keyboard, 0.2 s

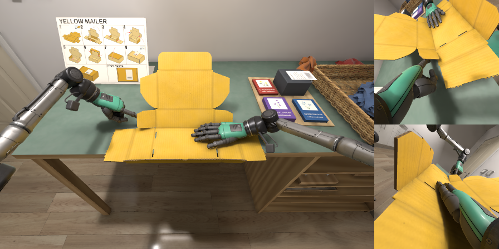R 113 549 387, -39 92 2, -92 -39 2, 30, tips 56 104 74, 27 143 96, 4 154 101, -18 145 97, -40 123 85. L -276 483 454, -12 99 -2, -96 -12 -24, 0, tips 30 -83 87, 26 -143 97, 5 -40 64, -10 -38 59, -21 -38 55. Base. Head 0 41. Camera 1319, 0 73 68, 100 0 0

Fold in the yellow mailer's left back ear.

R> x15 index -1 -1 0 L> d12 r9 s22 q1 l1
